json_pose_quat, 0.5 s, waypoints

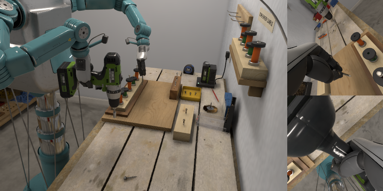R 346 -183 257, -8 73 -68, 7 -67 -74, 0, tips 20 57 110, 21 45 88, 5 37 79. L 468 153 180, 11 -1 -99, -22 98 -4, 0, tips 15 -39 124, 21 -50 125, 4 -49 125. Base. Camera 748 -1034 648, -20 88 -44, 97 24 3
{"right": {"position": [0.346, -0.183, 0.257], "rotation": [0.402, -0.914, -0.050, 0.024], "gripper": 0.000, "thumb": [0.020, 0.057, 0.110], "index": [0.021, 0.045, 0.088], "middle": [0.005, 0.037, 0.079]}, "left": {"position": [0.468, 0.153, 0.180], "rotation": [0.054, -0.111, 0.992, -0.013], "gripper": 0.000, "thumb": [0.015, -0.039, 0.124], "index": [0.021, -0.050, 0.125], "middle": [0.004, -0.049, 0.125]}, "base": [0.000, 0.000, 0.000]}

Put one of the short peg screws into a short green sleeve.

{"right": {"position": [0.346, -0.184, 0.261], "rotation": [0.393, -0.918, -0.054, 0.015], "thumb": [0.029, 0.086, 0.085], "index": [0.020, 0.035, 0.078], "middle": [0.006, 0.035, 0.069]}, "left": {"position": [0.386, 0.109, 0.186], "rotation": [0.049, -0.002, 0.999, -0.019], "thumb": [0.015, -0.040, 0.124], "index": [0.021, -0.049, 0.125]}}
